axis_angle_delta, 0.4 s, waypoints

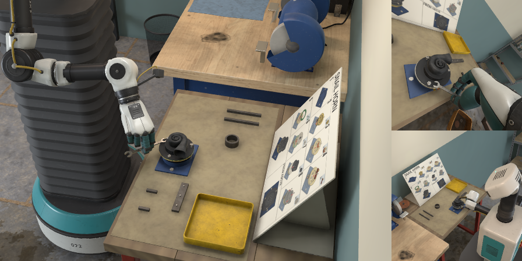R 401 -462 53, 1 -2 -100, 59 -81 2, 3, tips 14 35 124, 23 53 126, 6 55 125, -10 43 56, -22 42 51. Base. Camera 726 -1465 1010, -14 75 -65, 98 18 0

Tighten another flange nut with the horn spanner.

position: 0.4 -0.1 0.1; rotation: 0.07 -0.21 0.98 3.3; gripper: 0.0; thumb: 0.1 1.1 -0.3; index: -0.1 -0.6 -0.2; middle: 0.0 -0.4 -0.2; ring: 0.0 0.0 0.0; little: 0.0 0.0 0.0
base: 0.0 0.0 0.0
